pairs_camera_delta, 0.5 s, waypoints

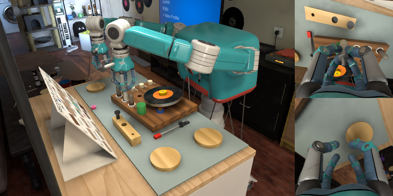R -228 -159 1216, 6 87 49, -67 -33 67, 30, tips 0 -21 123, 21 0 123, 0 22 123, -22 0 123. L -86 -41 910, 5 87 49, -100 3 5, 13, tips 0 12 123, 13 0 122, 0 -14 123, -13 0 123. Base. Camera 584, -6 -87 -49

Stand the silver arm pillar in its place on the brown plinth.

R: position x=+0 y=+0 z=+0 grip=+1 thumb thumb_x=+0 thumb_y=+0 thumb_z=+0 index index_x=+0 index_y=+0 index_z=+0 middle middle_x=+0 middle_y=-1 middle_z=+1 ring ring_x=+0 ring_y=+0 ring_z=+0 | L: position x=+35 y=-73 z=+119 rotation rx=+0.1 ry=+0.0 rz=-0.2 grip=-13 thumb thumb_x=+0 thumb_y=-23 thumb_z=-16 index index_x=-32 index_y=+0 index_z=-24 middle middle_x=+0 middle_y=+31 middle_z=-24 ring ring_x=+31 ring_y=+0 ring_z=-24 | base forward=+0 left=+0 turn_left=+0.0
